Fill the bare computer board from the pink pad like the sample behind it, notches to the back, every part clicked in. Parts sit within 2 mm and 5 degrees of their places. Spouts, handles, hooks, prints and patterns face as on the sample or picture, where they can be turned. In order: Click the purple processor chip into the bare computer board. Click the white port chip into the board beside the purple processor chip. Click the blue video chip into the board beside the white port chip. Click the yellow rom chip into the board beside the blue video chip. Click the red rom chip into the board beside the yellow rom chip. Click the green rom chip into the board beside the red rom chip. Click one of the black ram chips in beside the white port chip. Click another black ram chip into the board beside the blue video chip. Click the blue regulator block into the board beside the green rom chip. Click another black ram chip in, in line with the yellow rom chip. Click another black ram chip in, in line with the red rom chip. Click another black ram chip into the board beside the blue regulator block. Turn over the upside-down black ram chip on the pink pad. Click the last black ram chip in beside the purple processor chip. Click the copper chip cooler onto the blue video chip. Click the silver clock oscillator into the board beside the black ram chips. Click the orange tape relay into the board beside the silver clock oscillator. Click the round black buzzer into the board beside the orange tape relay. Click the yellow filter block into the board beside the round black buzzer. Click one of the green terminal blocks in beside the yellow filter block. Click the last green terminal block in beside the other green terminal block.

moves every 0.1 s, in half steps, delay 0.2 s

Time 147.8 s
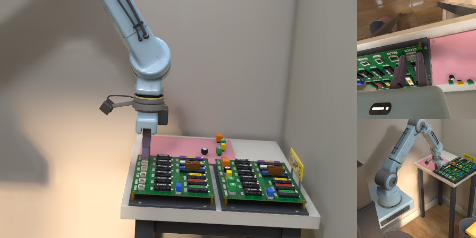C514 R490592558500600500500500600019e439479550

hold
hold
R498510501
R498502501
R498500501
R499500503501500502510
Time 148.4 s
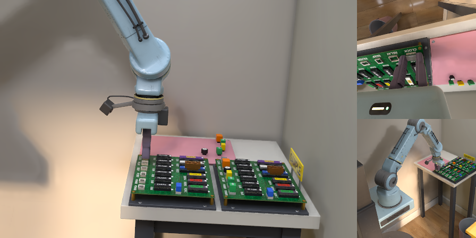C514 R490593558500600500500500600019e439479550

R499500503501500502505
R500500500
hold
hold
hold
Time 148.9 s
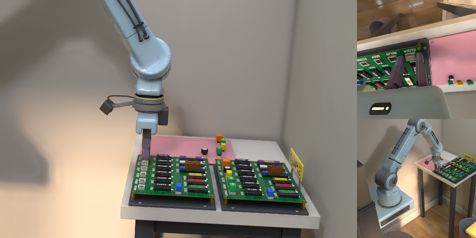C514 R490593558499600500500500600024e439479550

R500482500
R503466505
R522458524501500497500
R544462550499500496500
R563472573499498491500
